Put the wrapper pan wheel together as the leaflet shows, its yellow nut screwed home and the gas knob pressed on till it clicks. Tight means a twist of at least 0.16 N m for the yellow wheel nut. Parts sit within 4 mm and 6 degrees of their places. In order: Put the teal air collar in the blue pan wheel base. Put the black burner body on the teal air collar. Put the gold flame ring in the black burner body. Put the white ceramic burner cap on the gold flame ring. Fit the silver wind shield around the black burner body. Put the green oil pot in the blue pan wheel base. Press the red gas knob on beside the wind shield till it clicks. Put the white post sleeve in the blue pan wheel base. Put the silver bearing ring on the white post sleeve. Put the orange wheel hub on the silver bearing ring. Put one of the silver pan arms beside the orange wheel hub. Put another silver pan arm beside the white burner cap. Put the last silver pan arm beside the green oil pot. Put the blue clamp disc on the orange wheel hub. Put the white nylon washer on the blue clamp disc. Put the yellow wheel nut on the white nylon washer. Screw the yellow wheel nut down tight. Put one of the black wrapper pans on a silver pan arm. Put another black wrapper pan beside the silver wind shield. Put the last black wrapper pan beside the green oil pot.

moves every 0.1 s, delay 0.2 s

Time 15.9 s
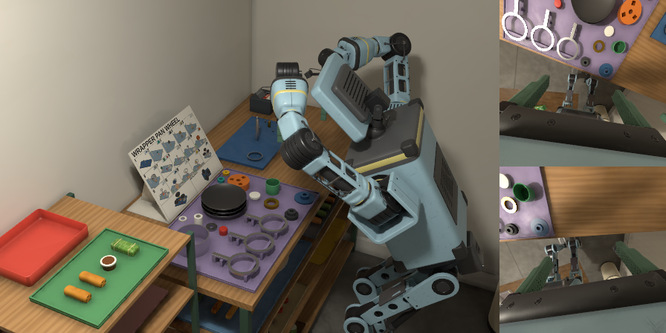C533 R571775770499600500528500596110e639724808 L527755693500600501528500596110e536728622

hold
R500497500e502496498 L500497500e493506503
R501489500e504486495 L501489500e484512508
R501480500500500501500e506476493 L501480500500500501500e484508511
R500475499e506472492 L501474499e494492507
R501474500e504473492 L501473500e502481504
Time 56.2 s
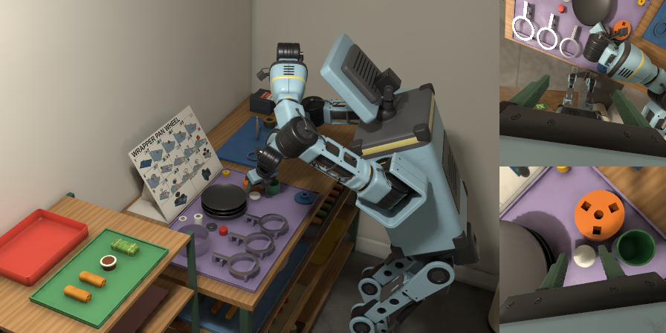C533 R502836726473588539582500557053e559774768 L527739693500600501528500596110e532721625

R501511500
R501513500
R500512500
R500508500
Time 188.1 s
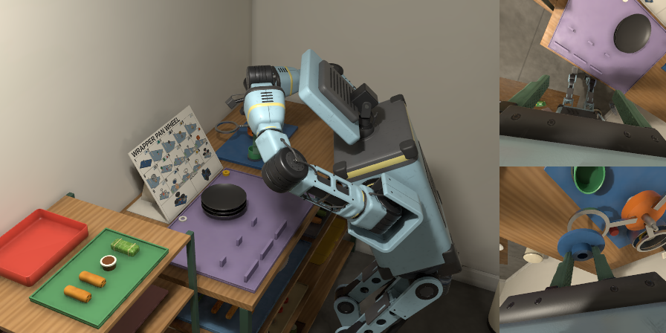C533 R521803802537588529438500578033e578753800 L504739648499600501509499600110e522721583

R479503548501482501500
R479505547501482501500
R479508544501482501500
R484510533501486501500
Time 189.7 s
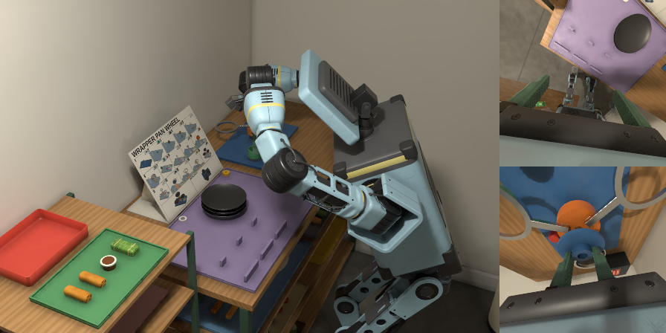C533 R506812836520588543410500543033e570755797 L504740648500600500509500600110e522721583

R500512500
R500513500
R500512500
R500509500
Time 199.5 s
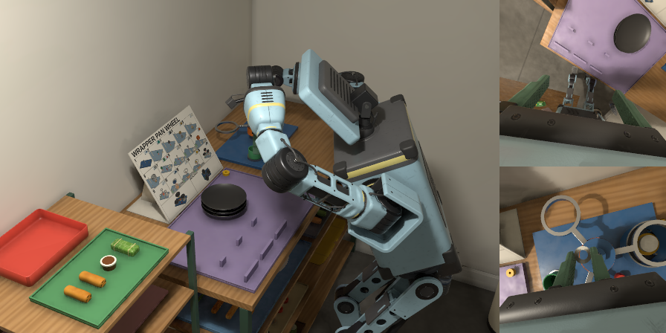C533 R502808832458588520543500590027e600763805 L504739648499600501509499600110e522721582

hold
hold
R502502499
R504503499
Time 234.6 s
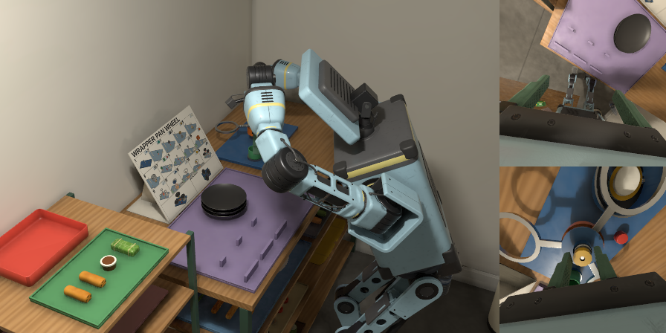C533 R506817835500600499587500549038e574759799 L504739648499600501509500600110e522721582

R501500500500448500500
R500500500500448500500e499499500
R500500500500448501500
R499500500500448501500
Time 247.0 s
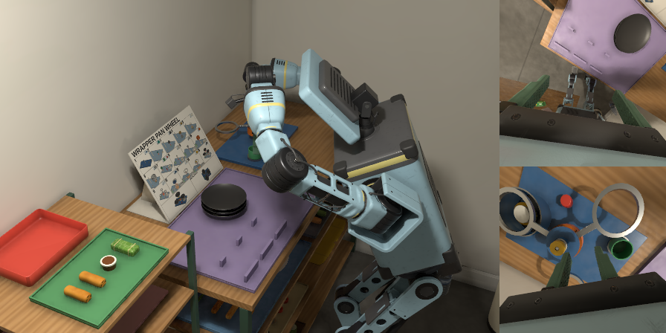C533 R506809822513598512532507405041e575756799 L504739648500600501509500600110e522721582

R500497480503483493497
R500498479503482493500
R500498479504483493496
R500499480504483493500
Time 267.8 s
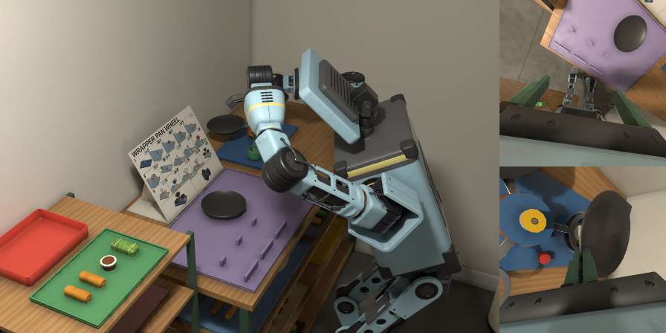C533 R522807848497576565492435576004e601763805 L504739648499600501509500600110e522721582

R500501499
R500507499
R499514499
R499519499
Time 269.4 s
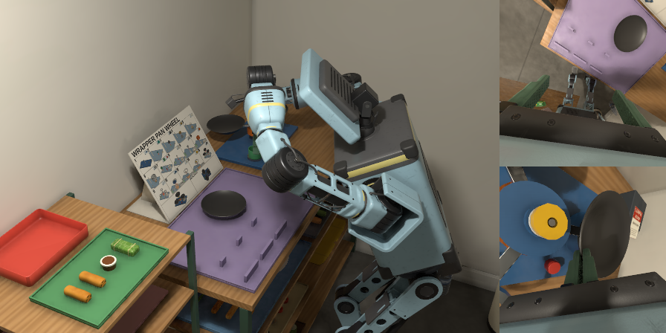C533 R521822847496576565492435575004e599765805 L504739648499600501509500600110e522721582

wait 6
R500499500501500500513
R500500500500500500500
hold
hold
hold
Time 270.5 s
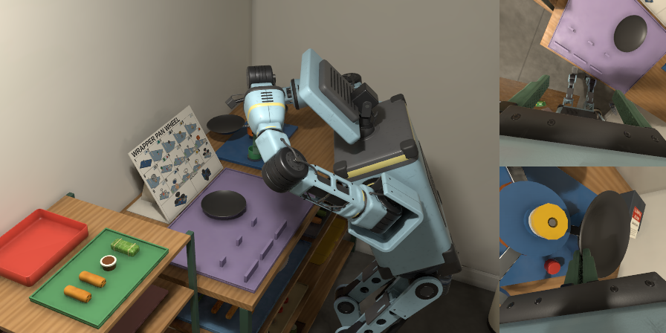C533 R521822847496575566493434575004e599765805 L504739648499600501509500600110e522721582

hold
hold
R500496496499500500500
R500490490
R499486478499497500500
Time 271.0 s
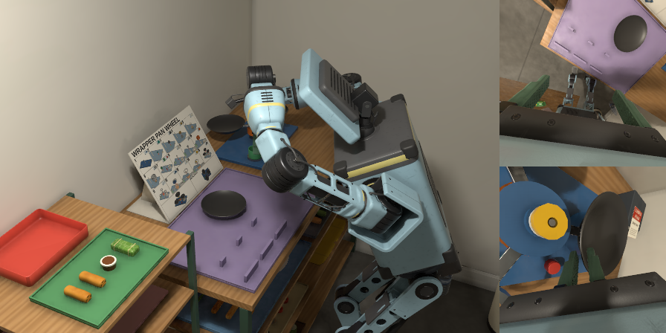C533 R521822847496575566493434575017e599765805 L504739648499600501509500600110e522721582

R496486465500494500500
R493487456500492500500
R491490451500491499500
R490494449500490499500
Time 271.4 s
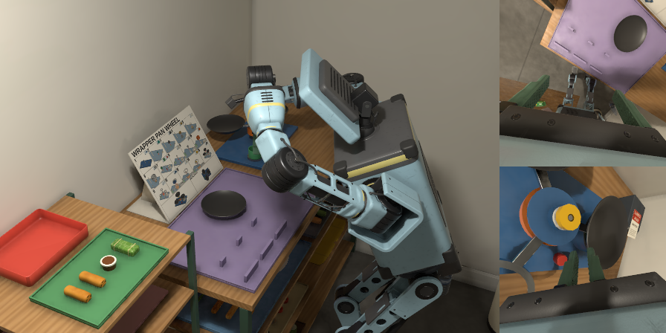C533 R521817838493576564489435575017e601765805 L504739648499600500509500600110e522721582

R490496448499489500500
R490498447499489500500
R491500448500490500497
R491500448500490500500e480495499
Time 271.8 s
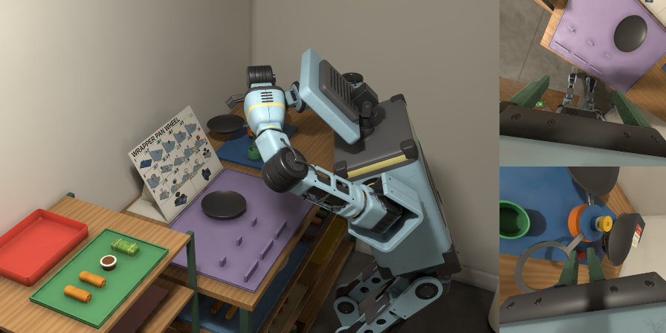C533 R517813819485576563479435573017e599764805 L504739648500600500509500600110e522721582

R490500448499489500500e477493497
R490501448499489500500
R491504447500489500500
R491506448500489500500
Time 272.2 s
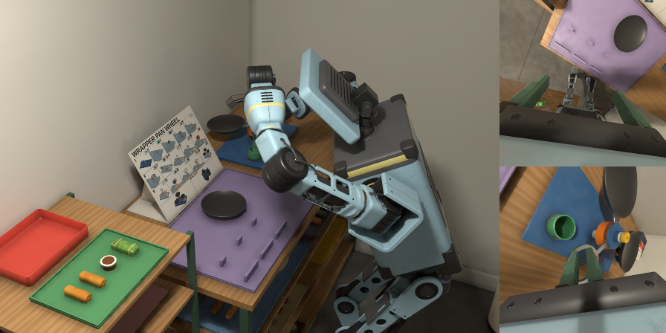C533 R513813796475576560468435569014e591762804 L504739648500600500509500600110e522721582

R490508449499490499500
R490509449499490499500e460496486
R491510448500489500500
R491510449500489500500
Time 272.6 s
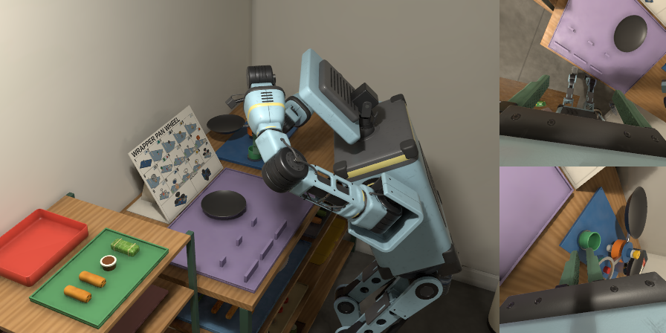C533 R510815773465576555457435563014e577762800 L504739648499600500509500600110e522721582

R491511449499489500500
R491512449499490500500
R491512448500490500500e460505471
R491512448500489500500e462504467
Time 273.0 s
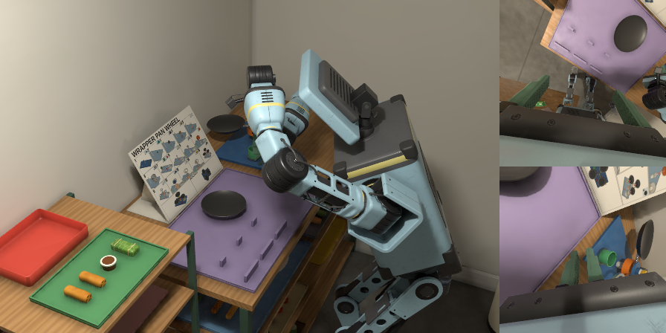C533 R506819750457577548447436556014e559762791 L504739648499600500509500600110e522721583

R491512448499489500500e466506467
R492513449499489500500e469510465
R491512449500489501500e471510464
R491512450500489500500e474508462
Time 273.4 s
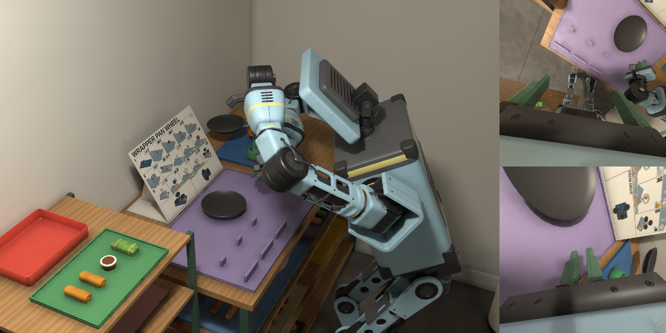C533 R502825724450577539438436546014e542765777 L504739648499600500509500600110e522720582

R491512451500490500500e477508462
R490513462499492500500e484507470
R490514477499495500500e492508483
R493509491499497500500
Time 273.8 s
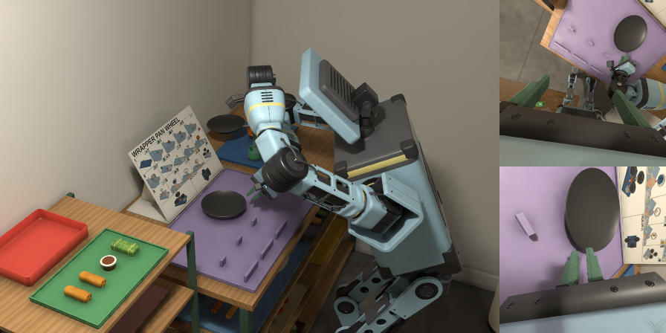C533 R498830702444577531432436536014e531769760 L504739648499600500509500600110e522721582

R497504497
hold
hold
R500500501
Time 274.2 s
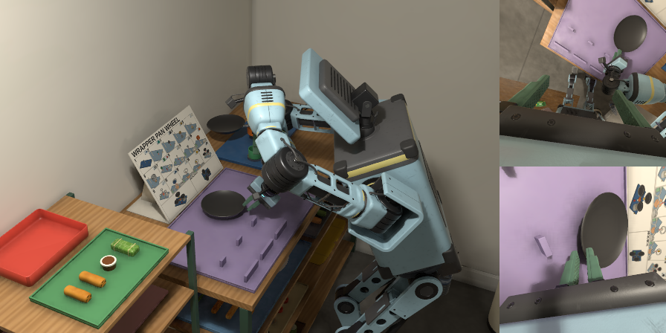C533 R495835696442577527430436533014e528771755 L504739648499600500509500600110e522720582

R496503503
R493507504
R492510504
R491511504
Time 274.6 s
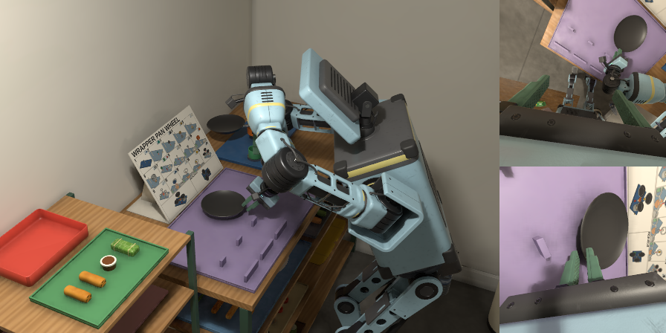C533 R494835696442577527430436533014e529771756 L504739648499600501509500600110e522720582

R492510504
R493509504
hold
hold
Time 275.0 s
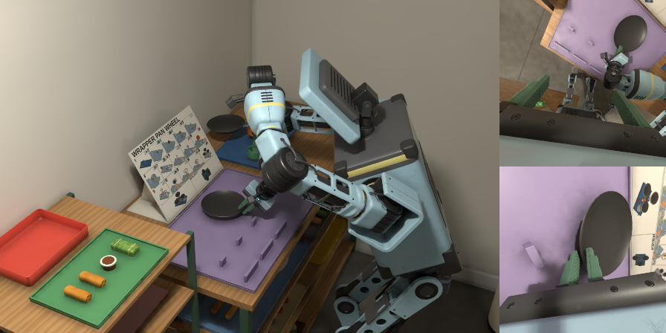C533 R491839698442577527430436533014e529773756 L504739648499600501509500600110e522720582

R500500500
R500500500500500500486
hold
hold
hold
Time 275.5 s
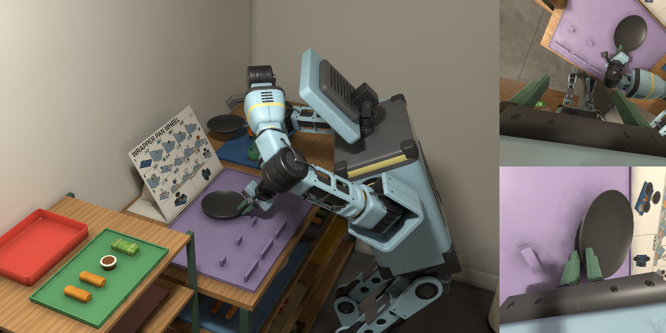C533 R490841698443577527430436533006e529774757 L504739648499600501509500600110e522720582

R500501500500500500500
hold
hold
R500491500
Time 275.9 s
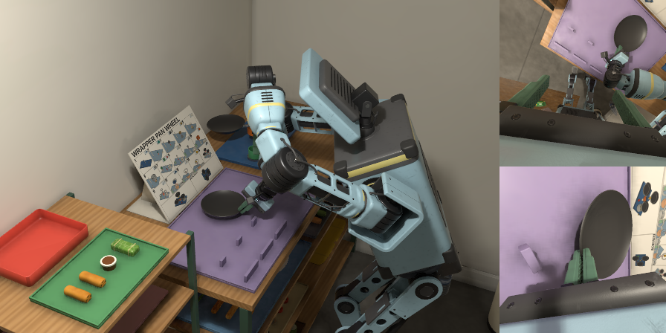C533 R490841698442576528431435533004e529774756 L504739648499600501509500600110e522720582

R501482504
R503477518500499500500
R507479533501498501500e517481532
R509482543500497502500e527482543
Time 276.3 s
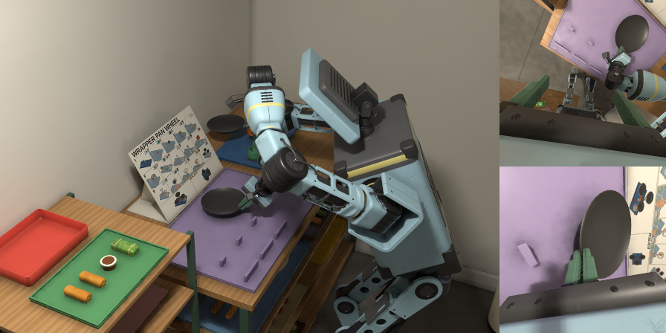C533 R490836700443577527430437533004e530772758 L504739648500600501509499600110e522720582

R510486547500497501500e534486545
R510488549501497501500e540489545
R511488548501497501500e544490542
R513488548501498501500e549492540
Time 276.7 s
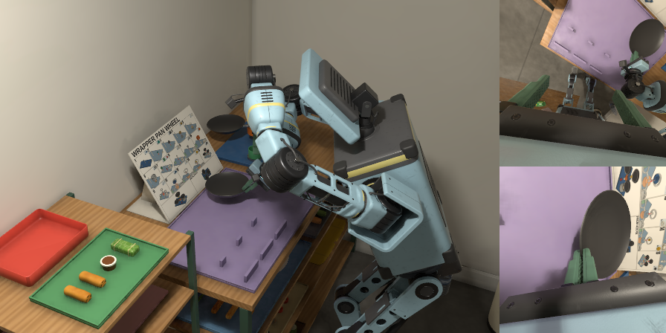C533 R493830716441577525429436530004e541765776 L504739648500600501509499600110e522721582

R514487548501498501500e553495535
R516487546501498502500e559496534
R519488545500497501500
R521488544501497501500
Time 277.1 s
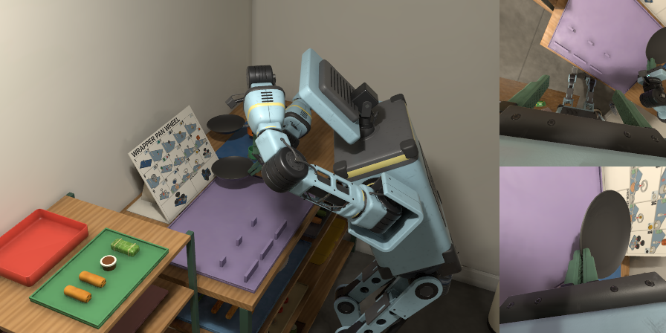C533 R499824740439576523428435526004e562761793 L504739648499600501509499600110e522720582

R522487544501498502500
R523487543500498502500
R524487543500497501500
R526488542501497501500
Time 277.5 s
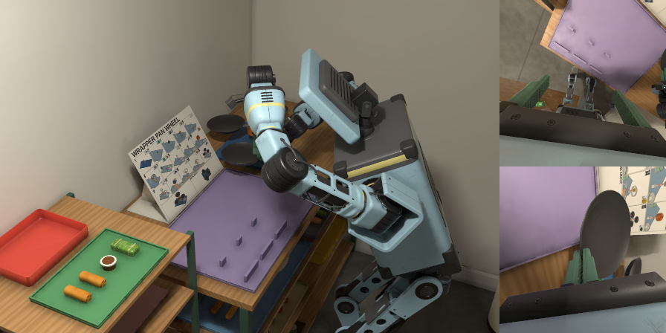C533 R508819760437575520428434522004e591763804 L504739648500600501509499600110e522721582

R528488541501497501500e566517489
R530488539501497501500e563518484
R532487537501497502500e558516479
R533487537501498502500e553510477
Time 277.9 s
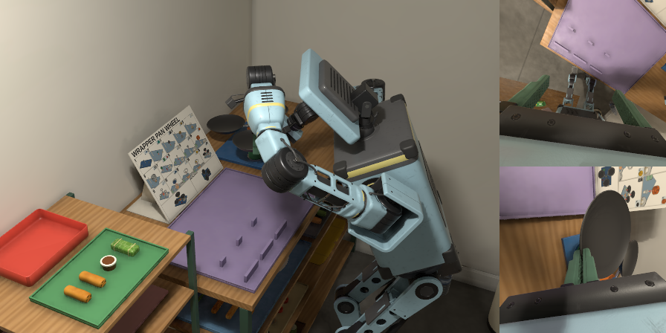C533 R519814776436575517427434519004e622770803 L504739648500600501509499600110e522721582

R534489537501498501500e546507476
R533489535501497501500e538506476
R530490533501497501500e531505479
R523496525e521504484
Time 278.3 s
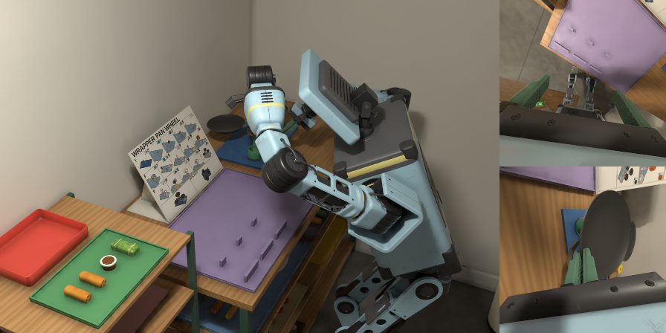C533 R535809795435574515427433515004e645775793 L504739648500600501509499600110e522721582

R515503516500499501500e513504489
R507503508
hold
hold
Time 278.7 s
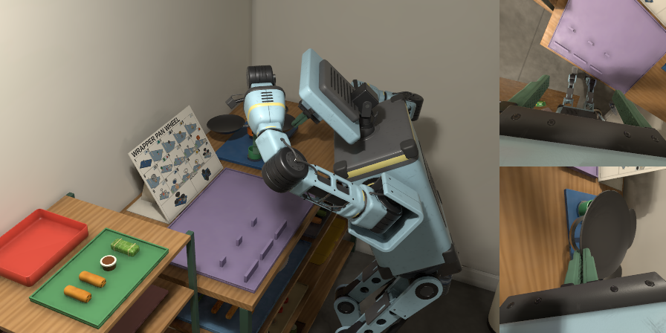C533 R544808804434574513427433513004e656776786 L504739648499600501509500600110e522721582

hold
R498507499
R498515499
R498521499500500500500e497503500
R499522499e498504501 Le499501501
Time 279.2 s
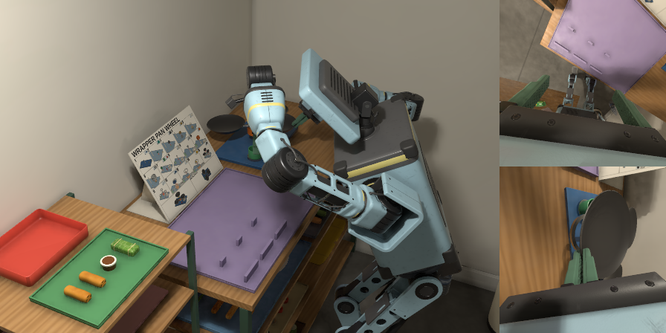C533 R543809804434574513427433513004e656776786 L504739648499600501509500600110e522721582

R499516500e498502500
R500511500e500500499
R501509500e500501499
R500507500e500502499
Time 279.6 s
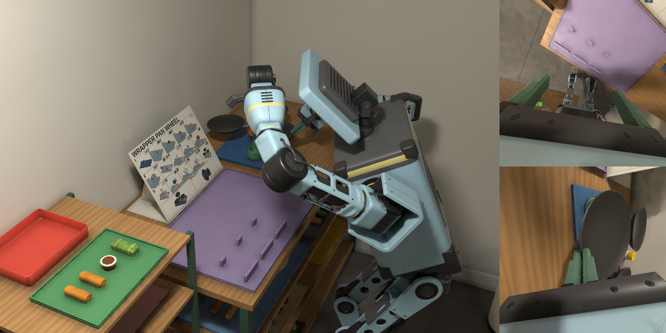C533 R543818804434574513427433513004e655777786 L504739648499600501509500600110e522721583

R500508500e500503499
R500507500e501502499
Re501501499
R501502499
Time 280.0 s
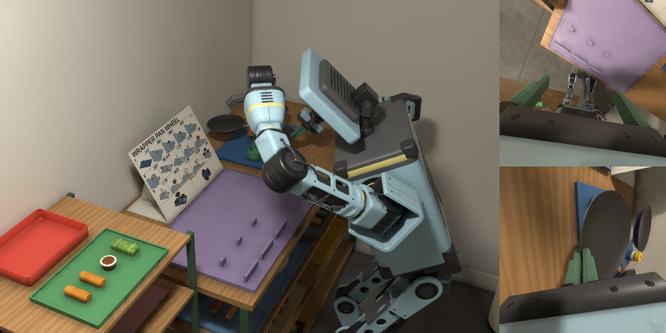C533 R543822804434574513427433513004e655778786 L504739648500600500509500600110e522721582

hold
hold
R502500501
R503500502
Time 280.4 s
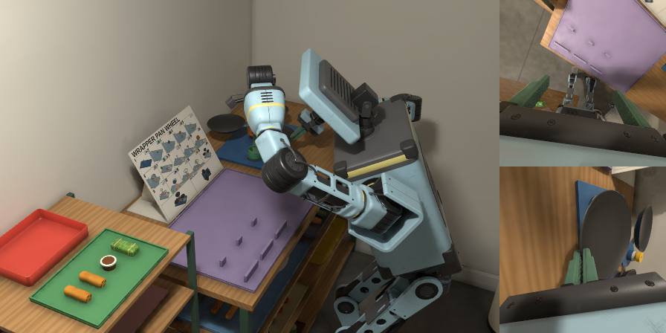C533 R543823804434574513427433512004e656778786 L504739648499600501509500600110e522721582

hold
R501501500500500499513
hold
R500500500
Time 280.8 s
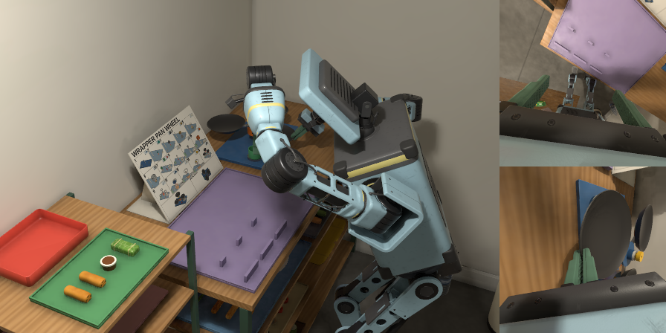C533 R543823805434574513427433512004e656778785 L504739648499600501509500600110e522721583

hold
R501499500
R506493499
R512483497500500500517e511499491
